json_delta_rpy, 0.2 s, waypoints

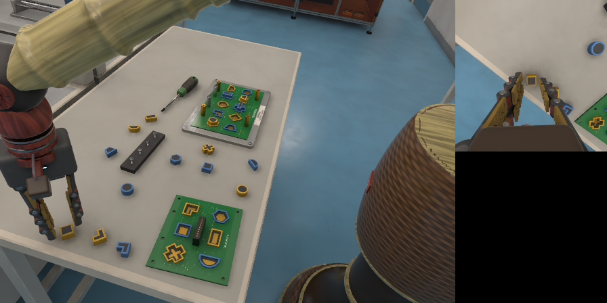R 704 453 44, 0 0 -100, -57 -82 0, 31. Camera 335 660 531, 27 -71 -65, -90 -43 11

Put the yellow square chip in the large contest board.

{"arm": {"position": {"x": -0.3, "y": 0.3, "z": -3.5}, "rotation": {"roll": 0.1, "pitch": -0.1, "yaw": 0.0}}}
